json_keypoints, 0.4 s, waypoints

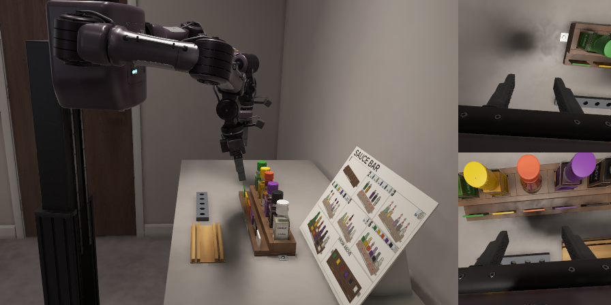R 429 89 1023, 20 3 -98, 17 -98 1, 80. L 420 360 1056, 0 0 -100, 17 -99 0, 58. Base. Camera 502 -1122 1432, -9 96 -27, 99 10 3
{"right": {"points": [404.7, 85.0, 1140.0, 420.6, 137.8, 1022.3, 438.0, 39.6, 1022.9]}, "left": {"points": [419.2, 359.6, 1176.5, 426.2, 321.4, 1056.4, 413.0, 398.0, 1056.5]}, "base": [0.0, 0.0, 0.000]}

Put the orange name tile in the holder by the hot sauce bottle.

{"done": true}
